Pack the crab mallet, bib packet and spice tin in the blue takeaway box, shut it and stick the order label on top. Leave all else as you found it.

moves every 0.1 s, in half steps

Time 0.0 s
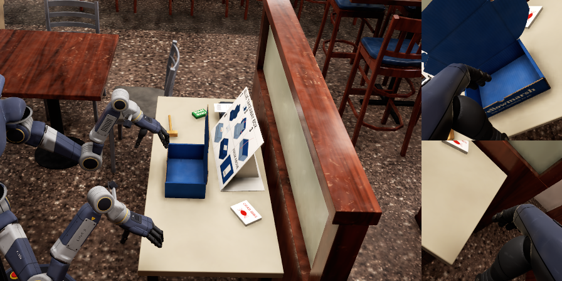C537 R463798502500600500599500512096t515488623i521606624m504606625r487607622l472604602e399795450 L460789615500600500401500488096t515512623i521394624m504394625r487393622l472396602e398804611

R497498501 L497498501
R497494501 L497494501
R497482501e502484501 L497482501e500484500
R498466499e500468500 L497466501e500468500
R498452499e502456501 L497454501e502456501
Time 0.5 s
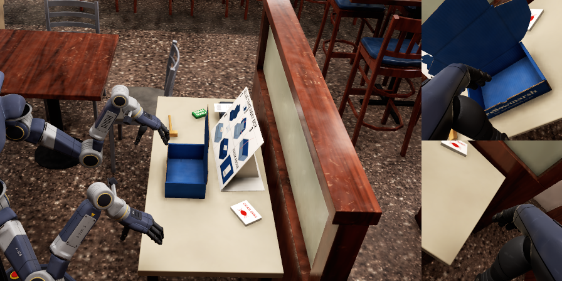C537 R463793502500600500599500512096t515488623i521606624m504606625r487607622l472604602e399791450 L460783615500600500401500488096t515512623i521394624m504394625r487393622l472396602e398800611

R497450501e504454501 L497452501e502454501
R497450501e504454501 L498450499e503452499
R497454501e502456501 L498454499e503456499
R497460501e502462501 L497460501e500462500
R497464501e499464502 L497464501e498464499
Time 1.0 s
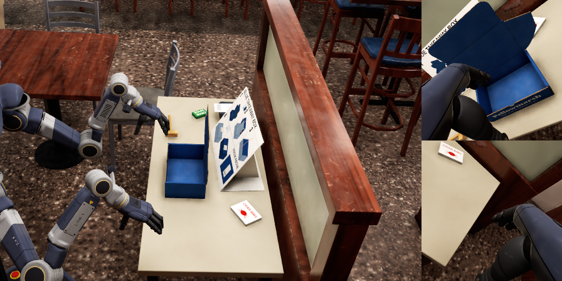C537 R463781502500600500599500512096t515488623i521606624m504606625r487607622l472604602e400779450 L460771615500600500401500488096t515512623i521394624m504394625r487393622l472396602e399788611

R497460501e499462502 L497460501e498462499
R497464501e497462501 L497464501e496464500
R497478501e496474500 L497478501e494476500
hold
hold
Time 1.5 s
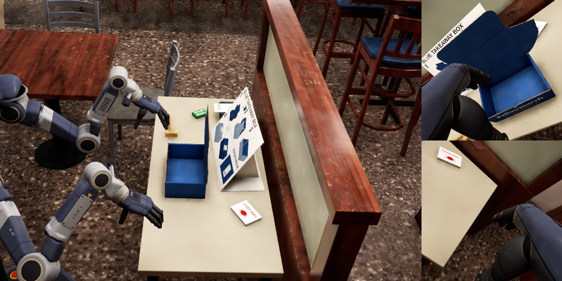C537 R463775502500600500599500512096t515488623i521606624m504606625r487607622l472604602e399771450 L460765615500600500401500488096t515512623i521394624m504394625r487393622l472396602e398781611

hold
hold
hold
R483498493498498495500 L498486488496508505500e510484508
R470500484497496492500 L501474475492516510500e511460558
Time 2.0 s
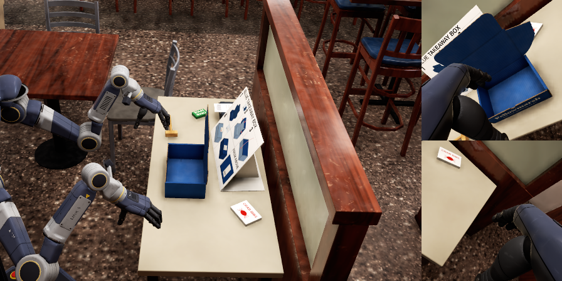C537 R461775501502600499599498513096t515488623i521606624m504606625r487607622l472604602e398772449 L460763612497600498400497492096t515512623i521394624m504394625r487393622l472396602e399779612

R451506472494492487500 L503464460488524519500e510430601
R434508465491488484500 L503460454483530526500e515408588
R417508459488486480500 L502452445479534531500e521398549
R405512447488484476500 L505442433476540534500e529388514
R400514443488482476500 L506438429476542534500e529388488
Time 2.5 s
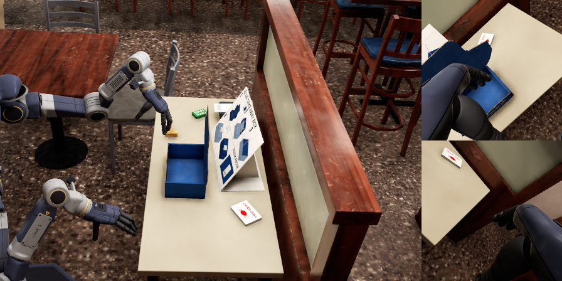C537 R441778489522597492595481526096t515488623i521606624m504606625r487607622l472604602e375784442 L461751597468594488408472526096t515512623i521394624m504394625r487393622l472396602e404755628

R405514447487484478500 L505444433478540530500e523394475
R411512452487484478500 L506452442481534527500e517400462
R418510457489486479500e380590609 L504464463484524518500e509426465
R422510458490488481500e427594658 L501478477489514511500e504452474
R426510460490486483500e479578679 L499488487493508506500e502468479
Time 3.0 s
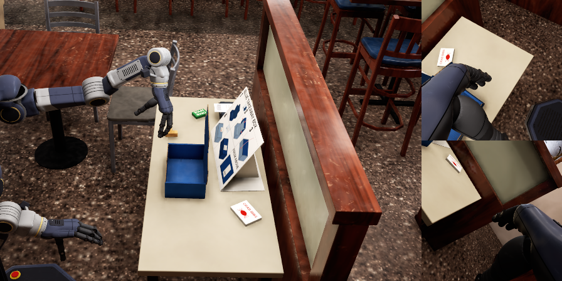C537 R419780476543589486584465541096t515488623i521606624m504606625r487607622l472604602e341808465 L461740585447584486424461552096t515512623i521394624m504394625r487393622l472396602e408732620

R428510459490486483500e518550666 L500494496497504503500e501482487
R428514459490488483500e532524626 L498498499
R423516457490486483500e528510582
R414516451490484481500
R425514455491488484500
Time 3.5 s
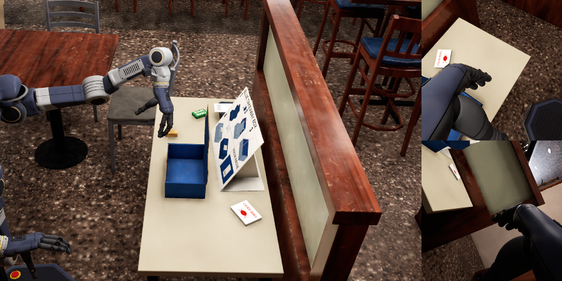C537 R400783464561577484571455555096t515488623i521606624m504606625r487607622l472604602e347815497 L462740585446583485425461553096t515512623i521394624m504394625r487393622l472396602e408731619

R458508475495494491500
R486502492
hold
R498500499
hold
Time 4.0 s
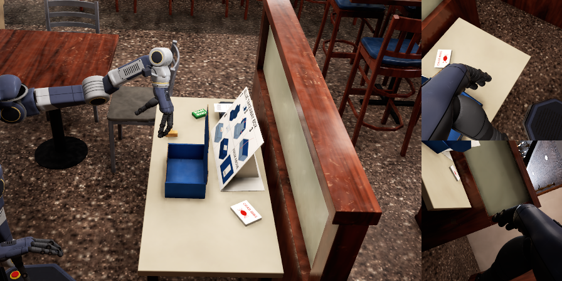C537 R397784462563576484569455557096t515488623i521606624m504606625r487607622l472604602e348815497 L462740585446583485425461553096t515512623i521394624m504394625r487393622l472396602e408731619

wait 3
L496498500
R497498501
hold
hold
R512500507501500503500 L490506513503496499500e495512519
R533500513503500510500 L485518528506490496500e486532546
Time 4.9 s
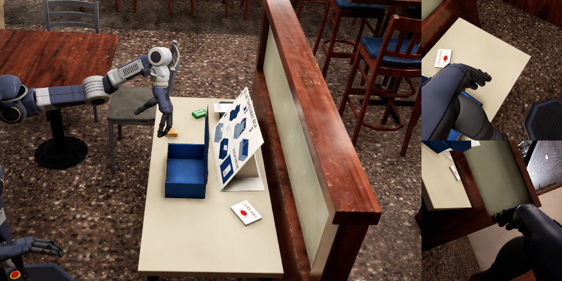C537 R398784462562577484569455556096t515488623i521606624m504606625r487607622l472604602e348815496 L461740586447583486424460552096t515512623i521394624m504394625r487393622l472396602e408732621

R565502526505498519500 L474534554508478490500e478556577
R594502535507498526500 L466546575511470487500e456558605
R610502543506500528500 L459556589514464486500e433546622
R616502544507500531500e547482392 L455558592516462487500e412524625
R619502542507500531500e577466391 L453560591516462487500e402514612
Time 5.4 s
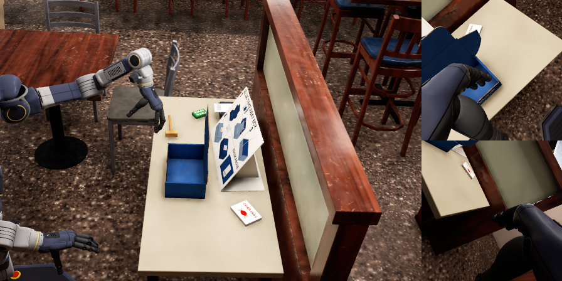C537 R419785471544589489577468555096t515488623i521606624m504606625r487607622l472604602e352813477 L454752603460590483410465527096t515512623i521394624m504394625r487393622l472396602e393744649

R621504541507500531500e594452404 L454562589516462487500e404526587
R623506542509502532500e604442423 L456562590517462485500e410542565
R622506544509502532500 L455560592517462485500e409550552
R616504544508500529500 L455560592517462485500e411548540
R605504539507500526500 L455560592517462485500
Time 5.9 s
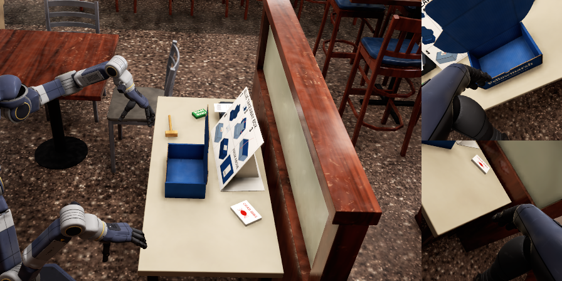C537 R454788484511599497584492554096t515488623i521606624m504606625r487607622l472604602e380797458 L442772631481597487404478483096t515512623i521394624m504394625r487393622l472396602e367755667

R577502528505500519500 L456560590517462485500
R547500516504500512500 L457560588517462485500
R521500506 L458556585516464487500e419544503
L462552575513468488500
L470538555510476491500e451544487
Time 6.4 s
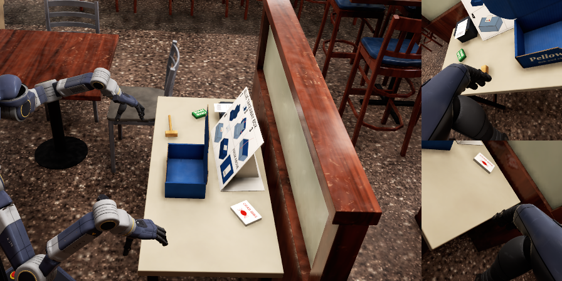C537 R466788488500600500584500554096t515488623i521606624m504606625r487607622l472604602e391789458 L432786653496600496413494452096t515512623i521394624m504394625r487393622l472396602e343769670

L482524534507484494500e477534487
L492510514505492498500
L497502503
R499498497
L498498499
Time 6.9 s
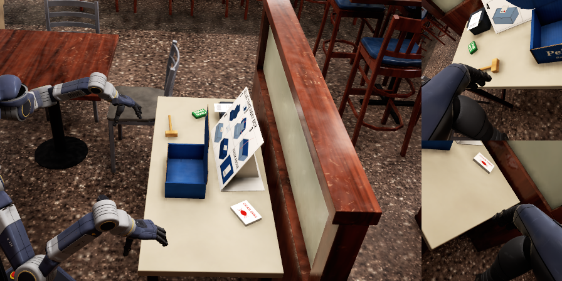C537 R466788488501600500585500553096t515488623i521606624m504606625r487607622l472604602e391789458 L429791660500600500418500443096t515512623i521394624m504394625r487393622l472396602e339773668

hold
hold
hold
L501498498
hold
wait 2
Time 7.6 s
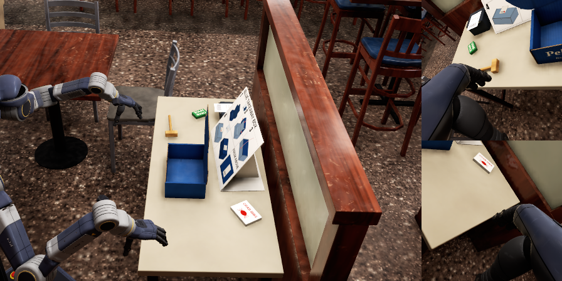C537 R466788488501600500585500553096t515488623i521606624m504606625r487607622l472604602e391789458 L430791660500600500418500443096t515512623i521394624m504394625r487393622l472396602e340773668

B502502500
B506507499
B512514497
B519522496
B526529495
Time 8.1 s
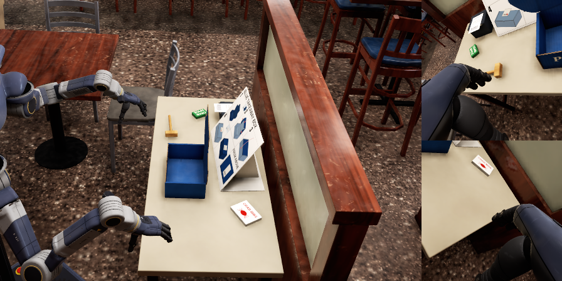C537 R471788494501600500585499553096t515488623i521606624m504606625r487607622l472604602e395789464 L436791666500600501417500444096t515512623i521394624m504394625r487393622l472396602e345773674

B532535494
B536539493
B539543492
B542547491
B544549491
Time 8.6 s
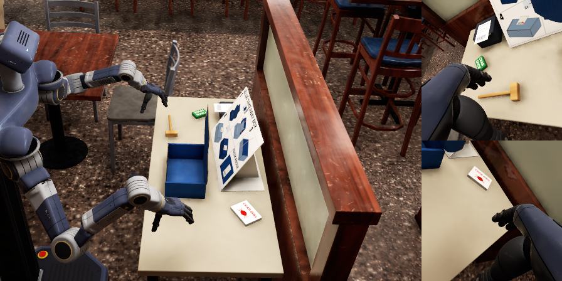C537 R488788516501600500587499550096t515488623i521606624m504606625r487607622l472604602e410789486 L458791689500600500416500446096t515512623i521394624m504394625r487393622l472396602e366773698

L497500501 B545550491
B545550492
B544548492
B541546492
B538542492
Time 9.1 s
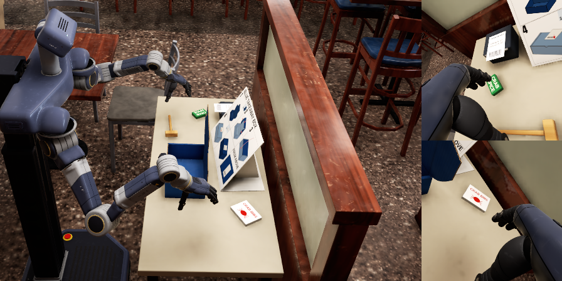C537 R506788538501600499588500548096t515488623i521606624m504606625r487607622l472604602e429789513 L481791712500600500414500449096t515512623i521394624m504394625r487393622l472396602e392773726

B534538493
B529532494
B523526495
B517519497
B510512498
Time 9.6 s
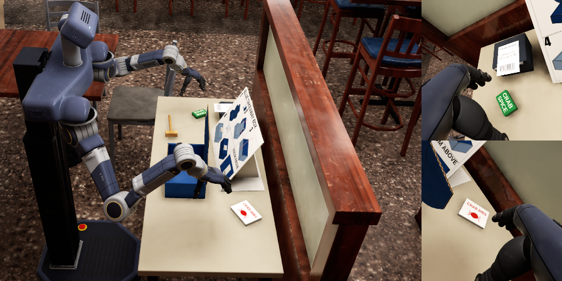C537 R519788553500600499589500546096t515488623i521606624m504606625r487607622l472604602e441789529 L498791727500600500413500450096t515512623i521394624m504394625r487393622l472396602e409773742

hold
hold
hold
hold
hold
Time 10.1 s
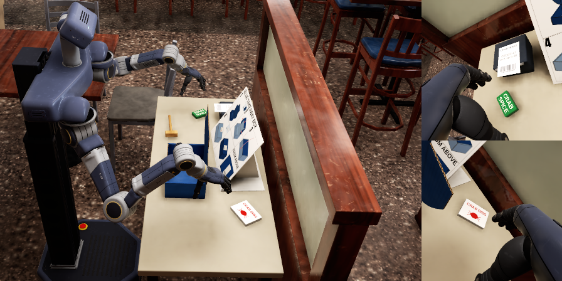C537 R519788552501600500589499546096t515488623i521606624m504606625r487607622l472604602e441789530 L498791727500600500413500451096t515512623i521394624m504394625r487393622l472396602e410773743

hold
hold
hold
hold
hold
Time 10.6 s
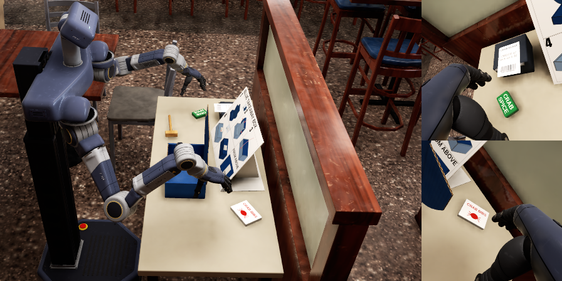C537 R519788553501600500589500546096t515488623i521606624m504606625r487607622l472604602e442789530 L498791727500600500413500451096t515512623i521394624m504394625r487393622l472396602e410773743

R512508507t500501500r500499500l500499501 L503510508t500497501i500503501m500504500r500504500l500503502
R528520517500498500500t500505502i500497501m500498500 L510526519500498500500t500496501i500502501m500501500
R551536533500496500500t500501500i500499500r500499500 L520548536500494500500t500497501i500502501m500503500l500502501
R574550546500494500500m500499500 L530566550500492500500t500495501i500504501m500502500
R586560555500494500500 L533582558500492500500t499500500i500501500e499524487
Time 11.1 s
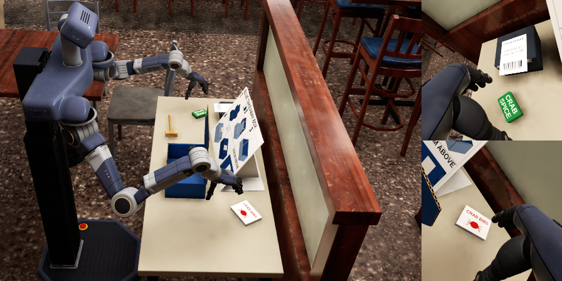C537 R533798561500600500587500549096t515489623i521604624m504605625r488605622l472603603e447788534 L504803736499600500415499447093t515507625i521399626m504397625r488397622l472400605e409777741

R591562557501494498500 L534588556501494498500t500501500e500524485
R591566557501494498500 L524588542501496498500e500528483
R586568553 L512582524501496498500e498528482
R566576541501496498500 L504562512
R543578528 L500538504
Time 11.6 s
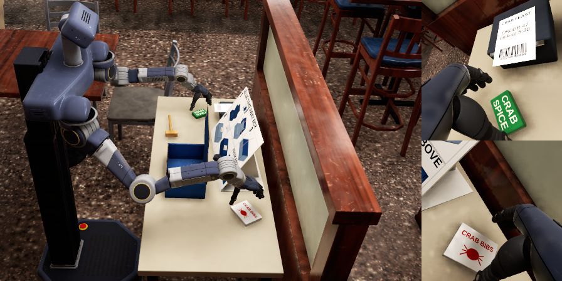C537 R555817575499600500585501553096t515489623i521605624m504605625r488605622l472603603e459782545 L509825744500600500417500444096t515509624i521398625m504398625r488397622l472400605e408784737

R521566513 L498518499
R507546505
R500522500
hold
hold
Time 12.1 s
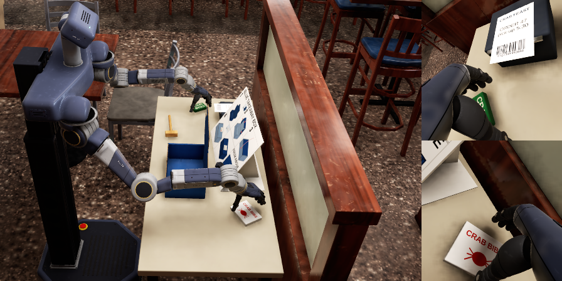C537 R557826576500600500585500553096t515489623i521605624m504605625r488605622l472603603e460783549 L509826745500600500417500444096t515509624i521398625m504398625r488397622l472400605e408785736

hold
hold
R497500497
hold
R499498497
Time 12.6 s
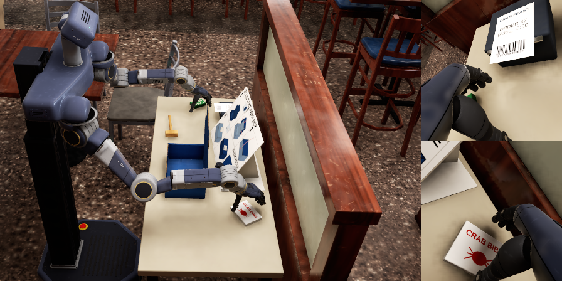C537 R557826576500600500585500553096t515489623i521605624m504605625r488605622l472603603e460784549 L509826744500600500417500444096t515509624i521398625m504398625r488397622l472400605e408785736

hold
hold
hold
R498508499 L495498513
R498518499 L493498529500502500500
R498530499 L491498555
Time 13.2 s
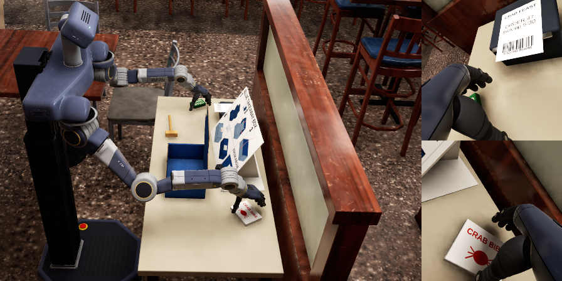C537 R557829576500600500585500553096t515489623i521605624m504605625r488605622l472603603e460784549 L508826749500600500417500445096t515509624i521398625m504398625r488397622l472400605e407785736

R498538499t500506501i500494501m500496500r500496500l500499501 L488498575500504500500
R498534499m500495500r500495500l500498501 L487500583e492478516
R498522499m500495500r500495500l500497501 L486504578500502500500
R499510497t500502501i500498500m500500501r500497500l500497501 L490520552501502498500
R497504497t500506502i500496501m500499500 L496538522t500495500i500506500m500504500r500504500l500503501
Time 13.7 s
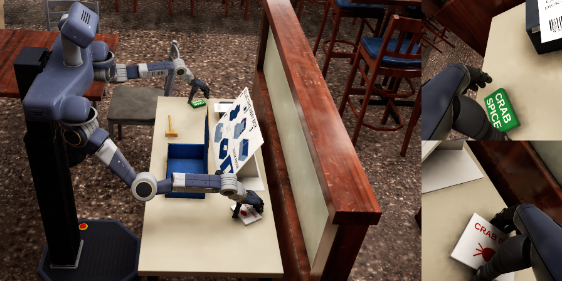C537 R557836576500600500585500553089t515495625i521598625m504601626r488599622l473596606e459785551 L505830768500600500415500447095t515508624i521398625m504398625r488397622l472401605e405781739

Rt500499501i500499501 L498540506m500505500r500505500
Rt500502501i500497501m500497500 L498532499t500495500i500505500m500505500r500505500
Rt500507501i500495500m500497500 L497516497t500496500m500502500r500503500
Rt500511502i500493501m500496500 Lt500499500m500502500
Rr500494500l500499500 L498498499500500500500m500501500
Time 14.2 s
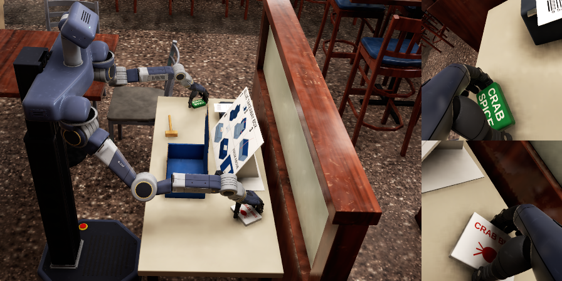C537 R557836575500600500585500553078t515502627i521594626m504596625r488599622l473595607e459785551 L505836768500600500415500447083t515502624i521404625m504404625r488403622l473407608e406784737

Rt500507500i500494500m500497500r500493500l500498501 Lt500496500i500505500m500504500r500504500l499505502
R498498499t500506500i500493500 Lt500494500i500506500m500511500r500511500
Rt500507500r500498500 L499496497i500505500m500505500r500505500
Rt500509500i500493500m500498500l499500500 Lt500495500i500506500m500505500r500505500
Rm500498500l500499501 Li500502500m500501500r500501500l500502500
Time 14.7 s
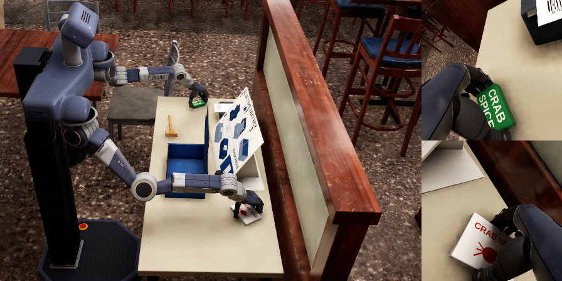C537 R557836576500600500585500553076t515502626i521593626m504594625r488594621l473593608e459785551 L505836768500600500415500447072t516498624i521410625m504410625r488410622l472412609e406784737

Ri499492500m500497500r500498500 Lt500491501i500504501m500502500
Rt501510500l500498501 Lt500485501i500506501m500503500r500502500
Rt501511500i499492500m500497500 Lt500484500i500507500
Lm500504500
Rt500512501i500491501m500497500l500499500 Lt499486500i500508500
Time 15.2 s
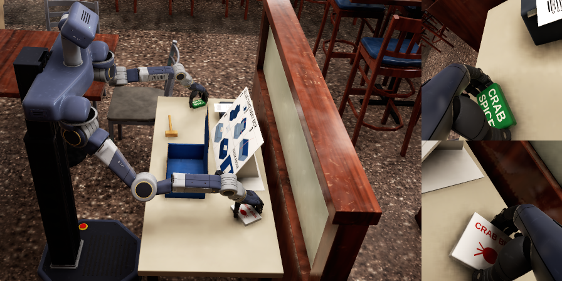C537 R557836576500600500585500553075t515502625i521592625m504593625r488593621l472590609e459785551 L505835768500600500415500447070t516496625i521411625m504410626r488411622l472413609e406784737

hold
hold
hold
R496480499 L498480499
R496458499 L498458499e501480513
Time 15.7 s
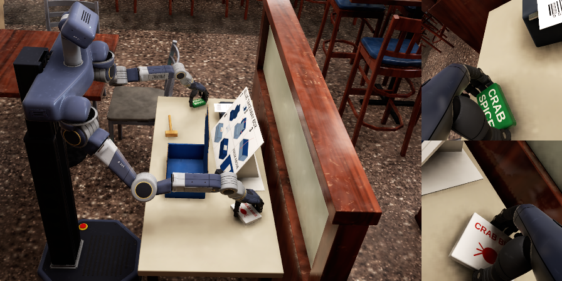C537 R557833576500600500585500553075t515502626i521592626m504593625r488593621l473589609e459785551 L506833768500600500415500447070t516496625i521411625m504410626r488411622l472413609e406783737

R499428497 L497428497e501470520
R497404497 L495406491e500464522
R488394493 L491400473500504500500e498466521
R475402482e502480468 L487408452500506500500e493472517
R446436457500502500500 L480434421500510500500e486490508
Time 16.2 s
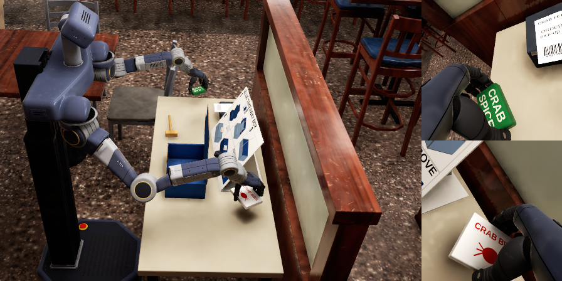C537 R553808573501600500585499552075t515502626i521592626m504593625r488593621l473589609e460780545 L504810761501600500414501450070t516496625i521411625m504410626r488411622l472413609e404775743

R418468435500506500500t500513500i500491500m500497500 L472462397500512500500e484504498
R399492428499508502500 L470484381499514502500e484516492
R392498436501512503500 L469494378499514502500e492520488
R384500461501518503500 L470500381500514500500e496522488
R379500485499526502500 L472502381498514499500e503520488
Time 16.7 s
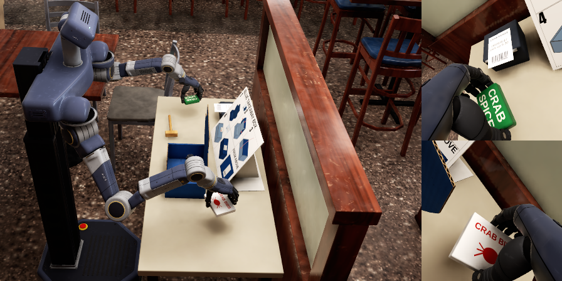C537 R525806558501600500591500541075t515502625i521591625m504592625r488593621l473589609e440794535 L496807728500600501408501461070t516496625i521411625m504410626r488411622l472413609e399779740

R378500510499532502500 L474500380497514501500e515516489
R379498528501538503500 L479500380499514502500e528514489
R384498538502538501500 L481500379500516500500e541514488
R393498537499536502500 L486500378500516500500e552512488
R418498528499528502500 L490500378499514502500e569510484
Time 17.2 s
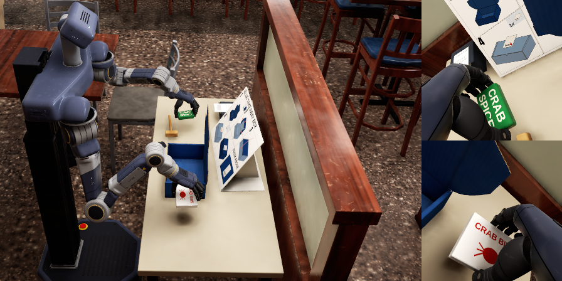C537 R495805566501600500600499509075t515502625i521591625m504592625r488593621l473589609e419809547 L491807695500600500403500474070t516496625i521411625m504410626r488411622l472413609e407784737

R448500518501518503500 L492500379499514502500e580508478
R475502509501508503500 L496500378498516499500e586506467
L501498378498516499500e593504459
L501498378500514500500e600500447
L501500378500514500500e598498437
